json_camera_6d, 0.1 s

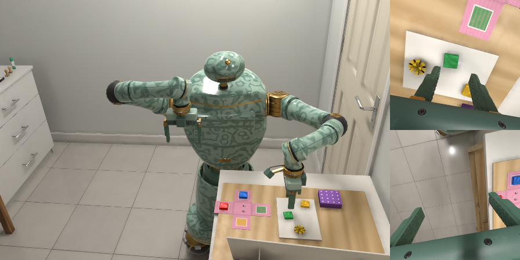R -42 33 1421, 5 85 52, 99 0 -11, 110. L 336 247 1318, 6 85 52, 10 -52 85, 49. Base. Camera 1005, -5 -85 -52
{"right": {"position": [-0.042, 0.033, 1.421], "rotation": [0.093, -0.527, 0.845, 0.994, 0.003, -0.108], "gripper": 0.110}, "left": {"position": [0.336, 0.247, 1.318], "rotation": [-0.994, 0.002, 0.113, 0.095, -0.525, 0.846], "gripper": 0.049}, "base": [0.000, 0.000, 0.000]}

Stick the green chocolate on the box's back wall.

{"right": {"position": [-0.042, 0.033, 1.421], "rotation": [0.093, -0.527, 0.845, 0.994, 0.003, -0.108], "gripper": 0.110}, "left": {"position": [0.335, 0.275, 1.328], "rotation": [-0.998, 0.034, 0.061, 0.034, -0.525, 0.851], "gripper": 0.049}, "base": [0.000, 0.000, 0.000]}
